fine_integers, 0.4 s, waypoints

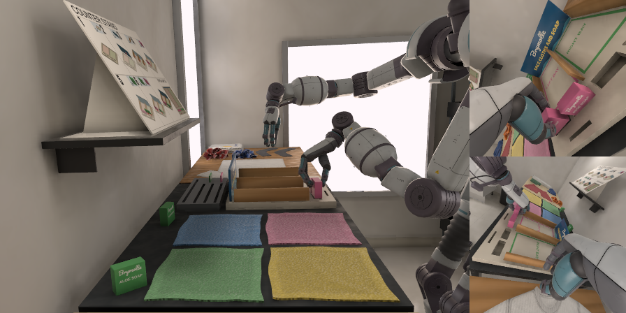R 644 -487 178, 1 -1 -100, 34 94 0, 25, tips 21 35 153, 30 81 155, 6 81 155. L 502 -107 80, 3 51 -86, -100 -1 -4, 22, tips 22 -35 153, 29 -76 155, 6 -77 155. Base. Camera 703 1245 434, 7 -98 -18, -100 -6 -4
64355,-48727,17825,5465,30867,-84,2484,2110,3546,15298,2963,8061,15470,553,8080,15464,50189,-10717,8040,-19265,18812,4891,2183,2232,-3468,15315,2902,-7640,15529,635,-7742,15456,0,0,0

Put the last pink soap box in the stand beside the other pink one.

64376,-48711,17847,5466,30867,-89,2477,2128,3551,15300,2960,8154,15476,556,8087,15461,50293,-10619,7649,-19008,19133,4689,714,2400,-5150,14874,2942,-6430,15092,578,-7260,15237,7,1,0
